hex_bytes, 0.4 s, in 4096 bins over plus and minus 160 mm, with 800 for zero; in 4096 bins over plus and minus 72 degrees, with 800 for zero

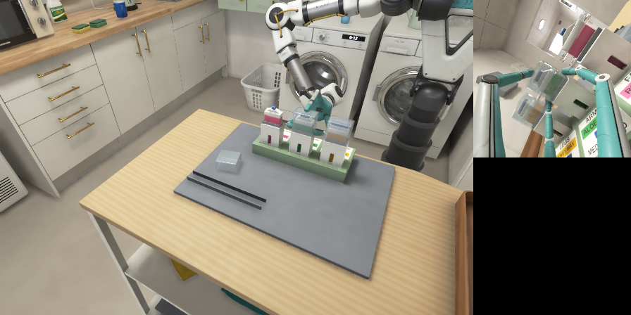R 179 457 687, -49 -15 -86, -7 99 -14, 67, tips 0 -48 199, 35 9 199, -34 9 199. Base. Camera 601, -2 64 77, 100 3 0

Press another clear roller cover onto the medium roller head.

80473982980080080096280073380D8C084E81E73A84C81F800800800
